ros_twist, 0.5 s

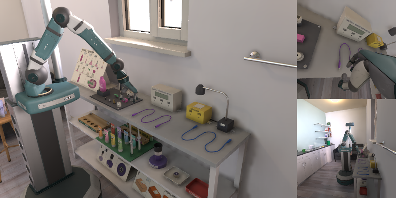R 355 371 94, -16 -28 -94, 55 77 -33, 14, tips 17 27 106, 17 68 108, 6 44 74. Base. Camera 1363 -432 674, -66 64 -40, 71 71 -3

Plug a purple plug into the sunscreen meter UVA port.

twist: {linear: {x: 0.028, y: 0.008, z: -0.014}, angular: {x: -0.62, y: 0.26, z: 1.45}}
gripper: {position: 0.014}
thumb: {thumb_x: 0.000, thumb_y: 0.000, thumb_z: 0.000}
index: {index_x: 0.000, index_y: 0.000, index_z: 0.000}
middle: {middle_x: 0.000, middle_y: 0.000, middle_z: 0.000}
cmd_vel: {linear: {x: 0.000, y: 0.000}, angular: {z: 0.000}}
